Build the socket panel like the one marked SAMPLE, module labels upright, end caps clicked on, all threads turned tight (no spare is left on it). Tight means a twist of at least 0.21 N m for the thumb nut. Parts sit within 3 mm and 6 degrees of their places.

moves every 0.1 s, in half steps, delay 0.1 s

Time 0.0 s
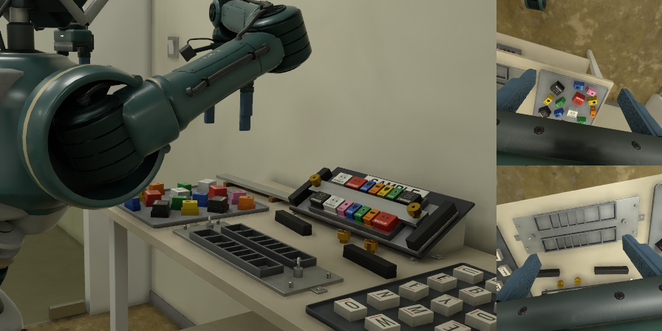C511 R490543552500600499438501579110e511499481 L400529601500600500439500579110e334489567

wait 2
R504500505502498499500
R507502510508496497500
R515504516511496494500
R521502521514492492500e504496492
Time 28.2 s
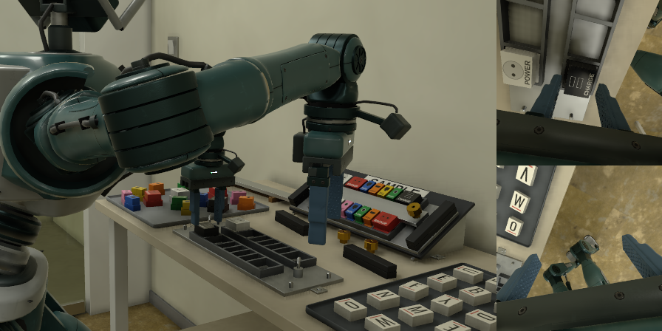C511 R527561442500600500471500404110e481518384 L480594575499600500417500444047e433544635

L500472601501506502500
L501494619500506500500
L503502625500506500500
L500502625500506500500
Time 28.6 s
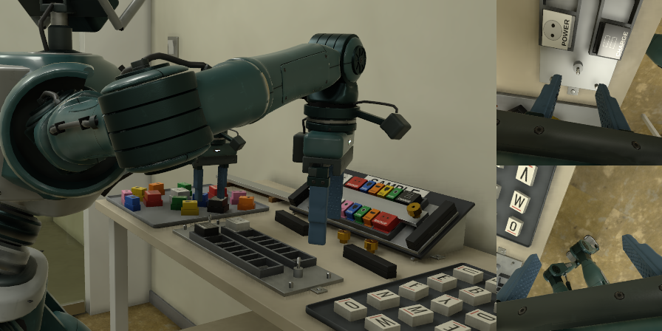C511 R527561442500600500471500404110e481518384 L480589596499600500415500447047e417538638

L502500624500506500500
L502500624500506500500
L502500624500506500500
L502500624500508500500
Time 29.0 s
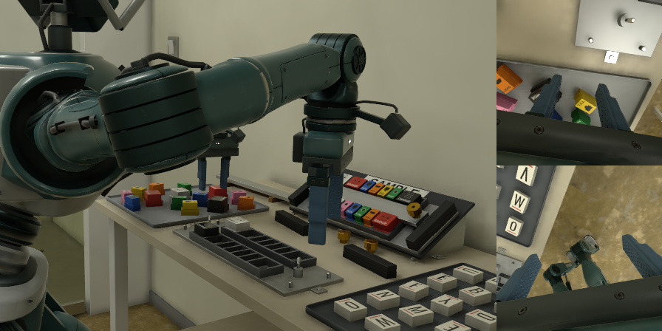C511 R527561442500600500471500404110e481518384 L480589622499600500413499451047e407535638

L502500624500508500500
L502502624502506499503
L502502624502506499500
L502506616500506500500
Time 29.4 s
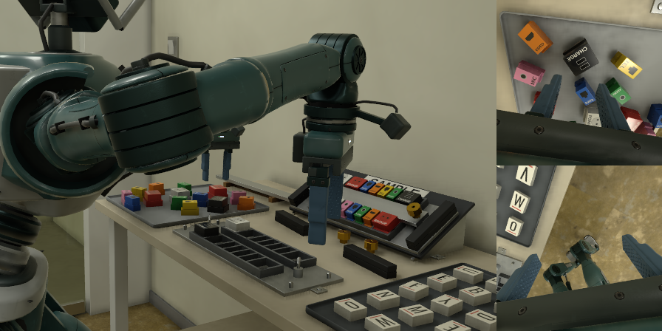C511 R527561442500600500471500404110e481518384 L480589648500600500411500455050e407535638

L502514607501506502500e529504502
L503524581503506501500
L503536546
L502536515
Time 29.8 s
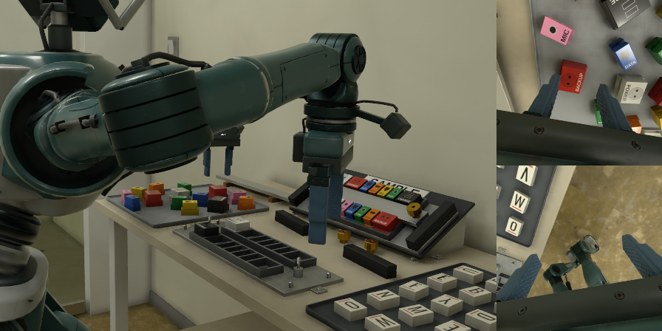C511 R527561442500600500471500404110e481518384 L481592668500600500409500458050e412536638

L502520503
hold
hold
hold
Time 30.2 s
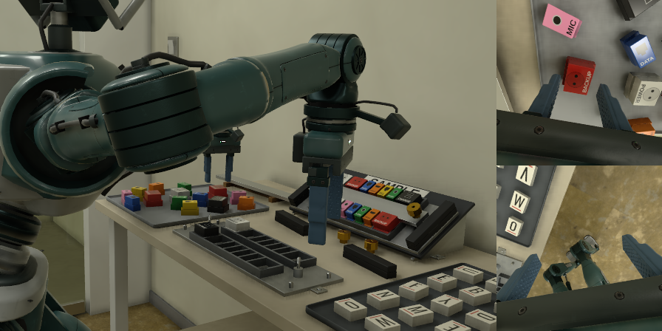C511 R527561442500600500471500404110e481518384 L481596669500600500409500459050e413537638

hold
L499516503
L500532504
L499542503
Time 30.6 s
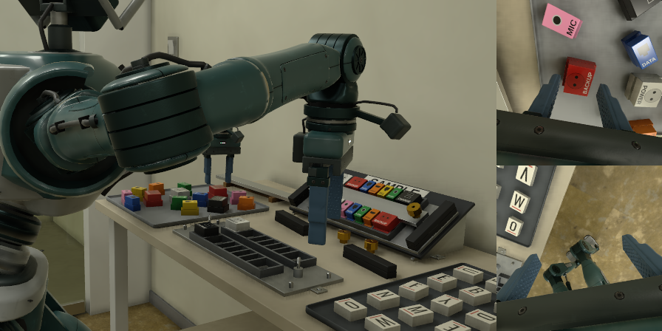C511 R527561442500600500471500404110e481518384 L481599669500600500409500459050e413538638

L499536503
L498522501
hold
hold
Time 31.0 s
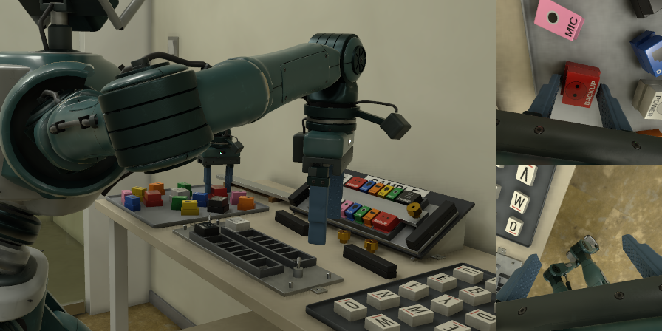C511 R527561442500600500471500404110e481518384 L481604669500600500409500459050e414539638

L500498500500500500476
hold
hold
L500500500
hold
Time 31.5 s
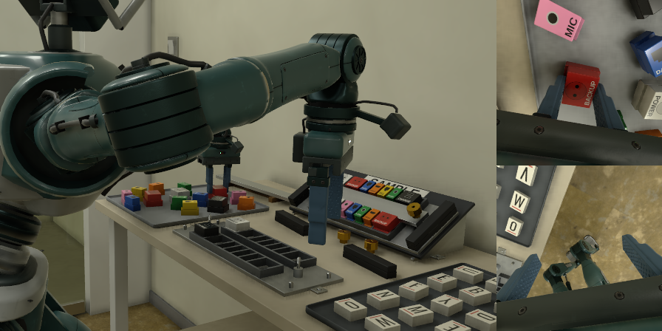C511 R527561442500600500471500404110e481518384 L481604669500600500409500459036e414539638

hold
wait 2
L500472500
L501444497
L504416486499498498500
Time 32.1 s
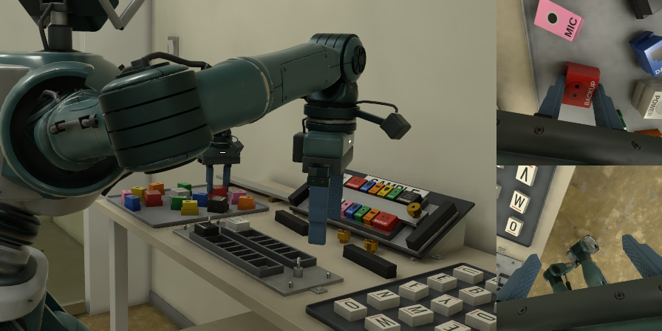C511 R527561442500600500471500404110e481518384 L481600669500600500409500459036e413538638

L509414467
L519438429500496500500
L527472395501494502500
L529494377500494500500
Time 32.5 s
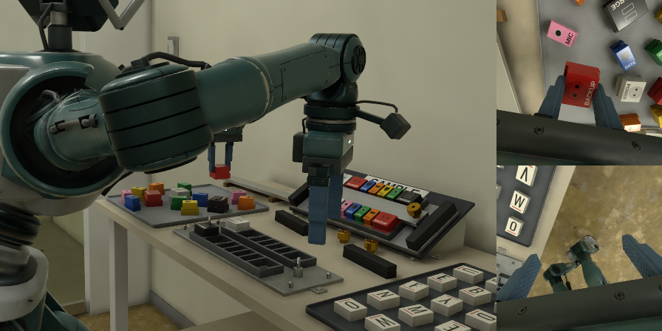C511 R527561442500600500471500404110e481518384 L483586659500600500410500457036e411536638

L530500375498494501500
L530502372498492501500
L532502371498492501500e537506500
L530500372499494498500
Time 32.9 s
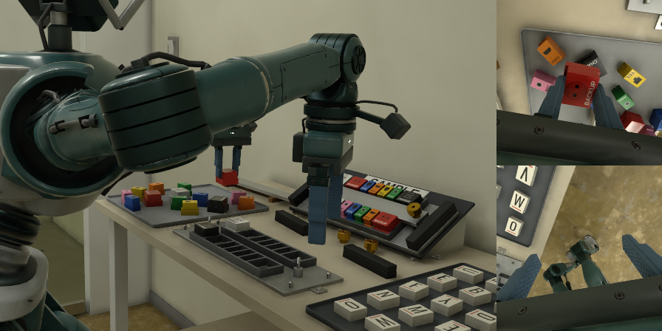C511 R527561442500600500471499404110e481518384 L490586633499600500412500452036e417537638

L531498374499494498500
L530500372500494500500
L530502372500494500500
L530500372500494500500
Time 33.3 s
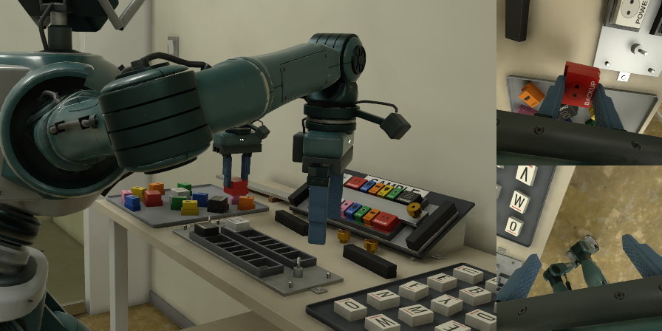C511 R527561442500600500471500404110e481518384 L496586606500600500414500449036e430540636

L530500375499492498500
L529506382499492498500
L525514394500494500500
L517528428e551514473
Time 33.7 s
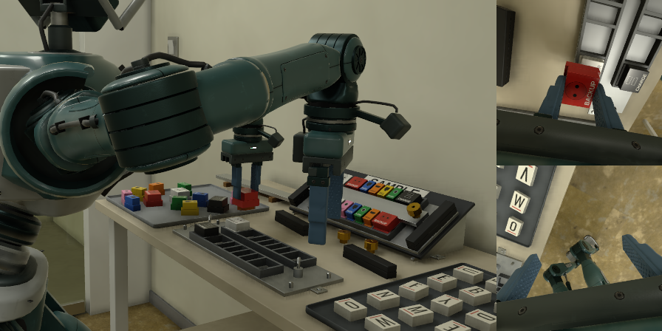C511 R527561442500600500471500404110e481518384 L502587581500600500417500444036e448544629

L509538463
L503528489497498499500
hold
hold
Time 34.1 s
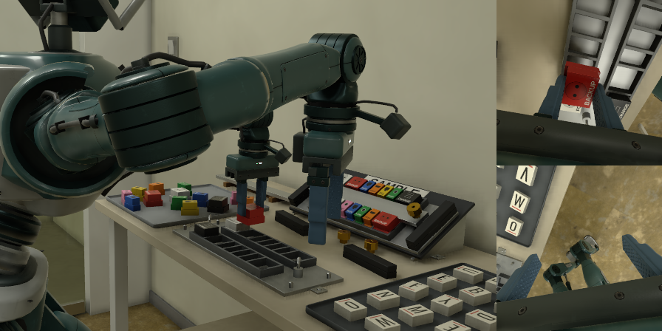C511 R527561442500600500471500404110e481518384 L504592574500600500418500443036e451546627

hold
L500518500503502501500
L500534500503504501500
L500540500
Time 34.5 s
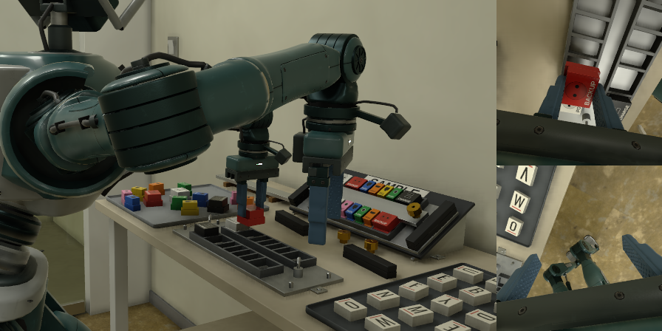C511 R527561442500600500471500404110e481518384 L504595574499600501417500444036e452548627

L500534500
L500530500
L500528500
L500518500
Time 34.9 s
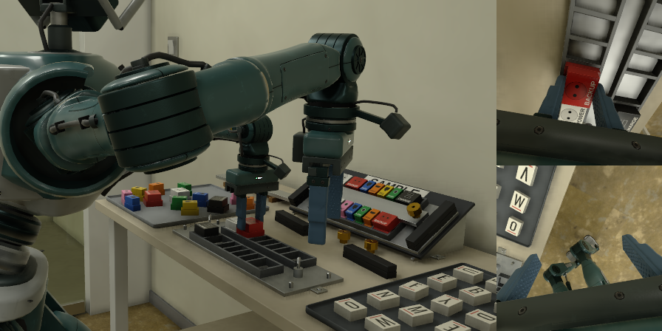C511 R527561442500600500471500404110e481518384 L504602574500600501417500444036e451550626

hold
hold
L499502498500500500511
hold
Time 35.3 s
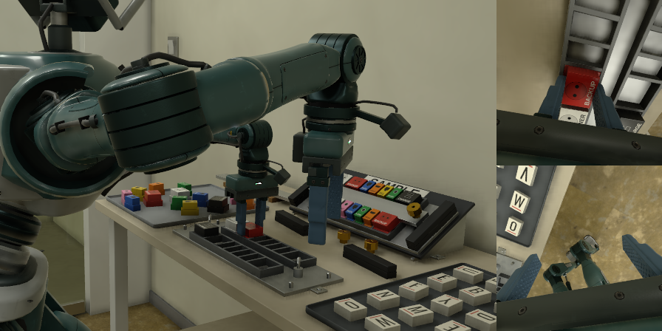C511 R527561442500600500471500404110e481518384 L504603574500600501417500444037e451551626

hold
hold
L501486502
L503460501
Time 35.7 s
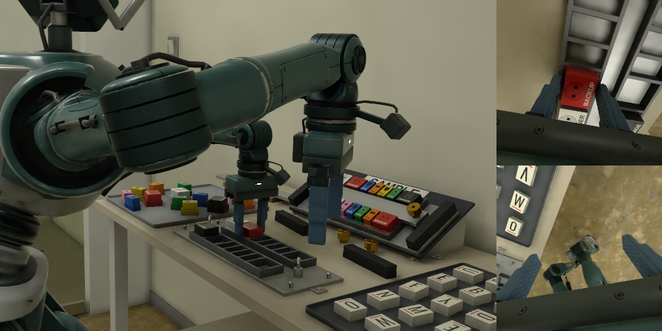C511 R527561442500600500471500404110e481518384 L504602574499600501417500445047e451550626

L494438513500486500500
L480430534500462500500
L466446561502436499500
L454472581502414499500
